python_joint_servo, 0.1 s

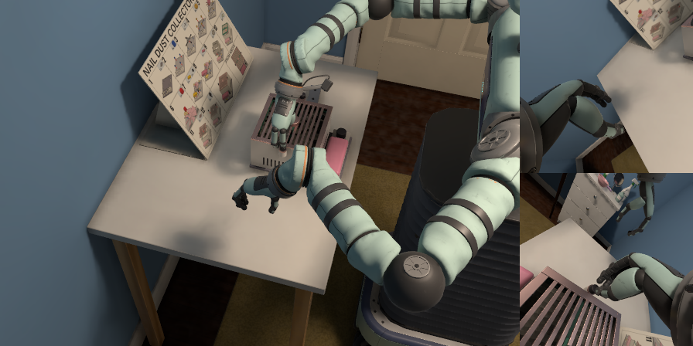R joints 82 26 -67 78 104 -63 0, 514 91 140, 0 0 -100, 16 99 0, 4, tips 12 31 105, 20 47 105, 5 47 105. L joints 54 82 -49 118 76 -74 79, 512 306 168, -1 -1 -100, -100 -2 1, 45, tips 13 -11 105, 20 -68 106, 6 -68 105. Torso joints 222. Base. Camera 324 983 1166, 16 -60 -78, -96 -27 1
right.servo_j([1.436, 0.448, -1.175, 1.366, 1.807, -1.107, 0.008])
right.gripper.move(0.004)
right.move_thumb(0.012, 0.031, 0.105)
right.move_index(0.020, 0.047, 0.105)
right.move_middle(0.005, 0.047, 0.105)
left.servo_j([0.939, 1.429, -0.848, 2.064, 1.323, -1.296, 1.384])
left.gripper.move(0.045)
left.move_thumb(0.013, -0.011, 0.105)
left.move_index(0.020, -0.068, 0.106)
left.move_middle(0.006, -0.068, 0.105)
torso.move(0.222)
base.move(0.000, 0.000, 0.000)

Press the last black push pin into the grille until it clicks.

right.servo_j([1.445, 0.455, -1.171, 1.376, 1.815, -1.114, 0.017])
right.gripper.move(0.020)
right.move_thumb(0.013, 0.021, 0.105)
right.move_index(0.020, 0.058, 0.106)
right.move_middle(0.005, 0.057, 0.105)
left.servo_j([0.938, 1.429, -0.848, 2.065, 1.322, -1.297, 1.386])
left.move_thumb(0.013, -0.010, 0.105)
